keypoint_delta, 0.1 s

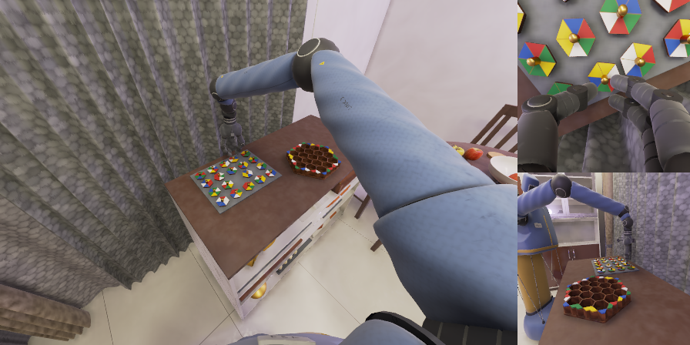R -145 593 825, -1 100 -1, -98 -1 -17, 15, tips 0 -20 176, 15 18 178, -15 18 178. Base. Head -10 42. Camera 661, 0 67 74, 100 0 0

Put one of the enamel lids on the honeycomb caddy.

R499515502494499500504499502t500503499i500496500m500496500 B500500500
